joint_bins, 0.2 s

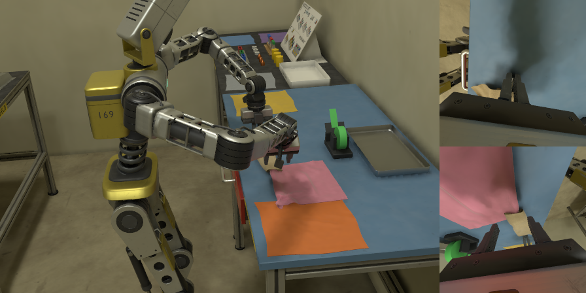R joints 80 43 -95 101 103 -51 -40, 441 -58 949, 0 57 -82, -100 0 0, 61. L joints 96 50 -120 107 88 -62 -30, 415 223 895, 0 -5 -100, 100 8 0, 6. Torso joints 462. Base. Camera 198 -1478 1713, 4 90 -44, 100 -7 -6

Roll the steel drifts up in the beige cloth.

128 128 128 128 128 128 128 142 127 122 130 124 130 127 123 5 128 128 128 128
